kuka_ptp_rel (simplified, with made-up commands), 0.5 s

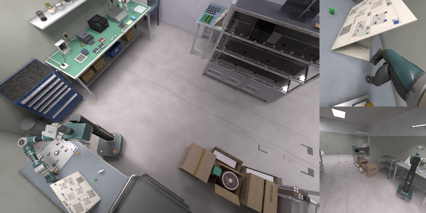R joints 74 80 -86 122 68 -44 18, 472 -233 955, 4 -1 -100, 86 52 3, 45, tips 15 17 124, 24 77 125, 7 76 125, -10 41 66, -21 39 60. Torso joints 723. Base. Camera 348 867 2585, -42 0 -91, -2 100 1

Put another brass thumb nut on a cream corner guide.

PTP_REL {A1 2.46, A2 -15.69, A3 -0.63, A4 -21.83, A5 17.80, A6 4.12, A7 -39.54}
GRIP(44.9)
